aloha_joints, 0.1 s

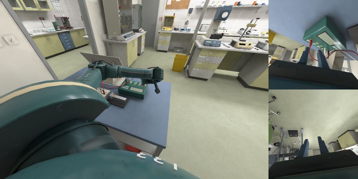R joints -24 116 28 119 -108 76 -90, 464 -416 289, 46 -41 -78, 67 75 0, 32. L joints 73 55 -83 101 37 -97 104, 533 396 142, 35 60 -72, -86 51 1, 29. Torso joints 448. Base. Head 46 40. Camera 89 61 536, 53 55 -64, 72 -69 0
[1.277, 0.959, -1.440, 1.756, 0.650, -1.694, 1.809, 0.26, -0.427, 2.031, 0.492, 2.085, -1.879, 1.333, -1.579, 0.29, 0.448, 0.000, 0.000, 0.000, 0.803, 0.697]

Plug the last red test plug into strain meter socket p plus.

[1.296, 1.027, -1.453, 1.960, 0.693, -1.807, 1.904, 0.26, -0.428, 2.031, 0.492, 2.085, -1.879, 1.332, -1.579, 0.29, 0.448, 0.000, 0.000, 0.000, 0.803, 0.697]
